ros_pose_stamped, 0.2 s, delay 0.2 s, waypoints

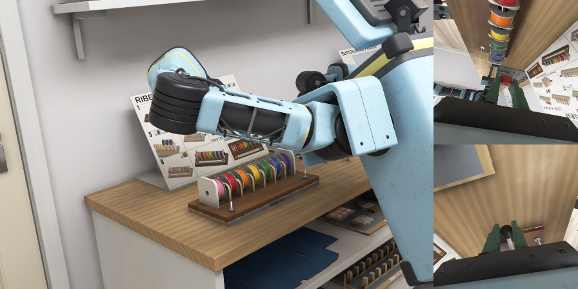R 493 40 58, -6 19 -98, -97 -25 1, 25. L 469 288 217, 20 -68 -71, 96 27 0, 23. Base. Camera -693 900 523, 86 -42 -28, -46 -89 -8
right_pose: {position: {x: 0.4928, y: 0.0398, z: 0.0578}, orientation: {x: -0.787, y: 0.609, z: 0.083, w: 0.059}}
right_gripper: {position: 0.0247}
left_pose: {position: {x: 0.4691, y: 0.2884, z: 0.2175}, orientation: {x: 0.557, y: 0.737, z: -0.230, w: 0.307}}
left_gripper: {position: 0.0231}
base: {forward: 0.0000, left: 0.0000, turn_left: 0.000}

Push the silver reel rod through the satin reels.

right_pose: {position: {x: 0.4851, y: 0.0685, z: 0.0578}, orientation: {x: -0.787, y: 0.608, z: 0.084, w: 0.057}}
right_gripper: {position: 0.0139}
left_pose: {position: {x: 0.4693, y: 0.2884, z: 0.2173}, orientation: {x: 0.559, y: 0.738, z: -0.227, w: 0.303}}
left_gripper: {position: 0.0121}
base: {forward: 0.0000, left: 0.0004, turn_left: 0.000}
